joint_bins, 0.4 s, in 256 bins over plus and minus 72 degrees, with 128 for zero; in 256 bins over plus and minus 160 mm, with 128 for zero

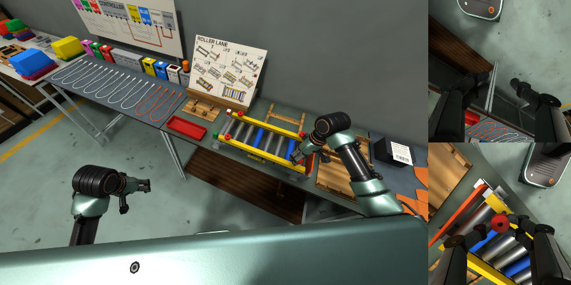R joints 2 41 108 43 -105 -96, 417 -405 117, 0 0 -100, -31 95 0, 19, tips 0 -19 145, 12 20 146, -12 15 146. L joints -19 19 140 17 -107 -66, 331 269 130, 21 0 -98, -15 99 -3, 36, tips 0 27 145, 12 -26 146, -12 -26 147. Torso joints 891. Base. Camera 123 -7 731, 55 -4 -83, -8 -100 0

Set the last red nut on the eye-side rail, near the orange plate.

126 127 130 127 129 129 8 128 128 128 128 128 128 128 128 128 128 128 128 128 128 128 73 128 128 128 128 128 128 128 128 128 128 128 128 128
